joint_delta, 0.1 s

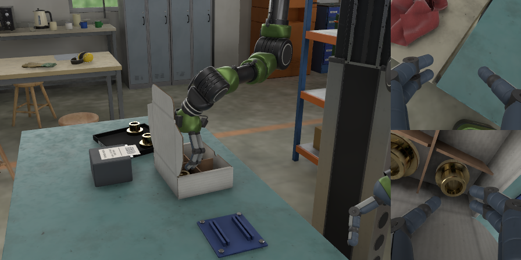R joints -15 -1 91 -37 -78 -82, 519 -162 78, 24 14 -96, -28 96 7, 39, tips 0 -29 145, 12 27 146, -12 26 146. L joints 43 -9 92 59 -82 32, 478 388 99, 69 9 -71, 16 -99 4, 62, tips 0 40 145, 12 -39 147, -12 -39 147. Torso joints 816. Base. Camera 1099 670 562, -56 -75 -36, -80 60 -1

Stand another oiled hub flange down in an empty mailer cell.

R501499531504476481502t500500501i500502500m500503500 L500500500500500500501t500500500i500500500m500500500 B500500500
